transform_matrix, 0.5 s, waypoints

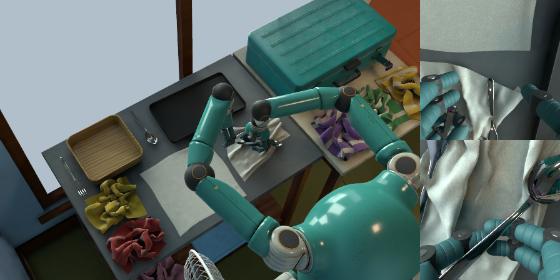R 524 7 802, 0 1 -100, -84 -55 0, 0, tips 0 -4 128, 12 3 130, -12 3 130. L 601 106 867, -4 0 -100, 100 -1 -4, 70, tips 0 44 146, 12 -43 147, -12 -43 147. Base. Camera -211 707 2466, 43 -29 -85, -53 -85 2
right matrix: 0.548 -0.836 -0.001 0.524 -0.836 -0.548 0.009 0.007 -0.008 -0.004 -1.000 0.802; gripper: 0.000; thumb: 0.000 -0.004 0.128; index: 0.012 0.003 0.130; middle: -0.012 0.003 0.130
left matrix: 0.013 0.999 -0.042 0.601 1.000 -0.013 0.003 0.106 0.003 -0.042 -0.999 0.867; gripper: 0.070; thumb: 0.000 0.044 0.146; index: 0.012 -0.043 0.147; middle: -0.012 -0.043 0.147
base: 0.000 0.000 0.000

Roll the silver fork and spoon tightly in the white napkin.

right matrix: 0.632 -0.775 -0.002 0.524 -0.775 -0.632 0.010 0.011 -0.009 -0.004 -1.000 0.790; thumb: 0.000 -0.001 0.127; index: 0.012 -0.001 0.128; middle: -0.012 -0.001 0.128
